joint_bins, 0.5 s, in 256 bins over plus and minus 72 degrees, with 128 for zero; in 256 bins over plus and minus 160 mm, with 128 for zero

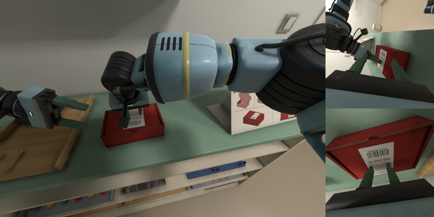R joints 143 -4 -101 82 -91 72 71, 536 130 88, 40 13 -91, -30 95 0, 36. L joints 102 82 -64 114 150 -58 -157, 447 249 147, 9 -93 -37, -4 37 -93, 70. Torso joints 330. Base. Camera 223 4 379, 76 4 -65, 5 -100 0

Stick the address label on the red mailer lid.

130 130 125 139 127 125 137 83 136 128 119 128 130 129 127 162 128 128 128 128
